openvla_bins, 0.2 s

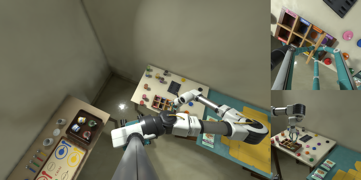R 383 164 1055, -4 35 93, 93 36 -10, 3, tips 0 -11 199, 4 5 198, -4 5 198. Base. Camera 1142, -1 -36 -93

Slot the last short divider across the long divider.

129 129 132 128 131 127 2 128 128 128 128 128 128 128 128 128 128 128 128
